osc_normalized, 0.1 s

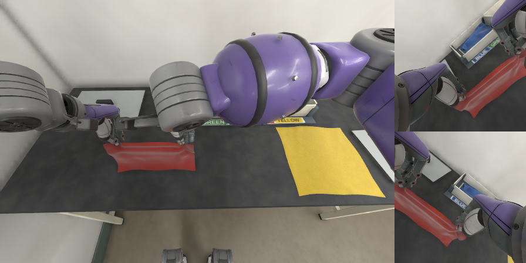R 385 43 130, -15 -1 -99, 98 10 -15, 0, tips 14 43 123, 21 50 126, 2 48 124, -12 47 122. L 387 213 130, -15 2 -99, -98 11 15, 0, tips 16 -39 123, 22 -50 125, 7 -47 124, -13 -47 121. Base. Head 0 54. Camera 169 0 471, 58 0 -81, 0 -100 0

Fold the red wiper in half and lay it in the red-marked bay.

[0.006, -0.001, -0.023, -0.012, 0.013, 0.013, 1.00, 0.000, 0.000, 0.000, 0.000, 0.000, 0.000, 0.000, 0.000, 0.000, 0.000, 0.000, 0.000, -0.002, -0.001, -0.024, 0.000, 0.000, 0.000, 1.00, 0.000, 0.000, 0.000, 0.000, 0.000, 0.000, 0.000, 0.000, 0.000, 0.000, 0.000, 0.000, 0.000, 0.000, 0.000, 0.000, 0.000]
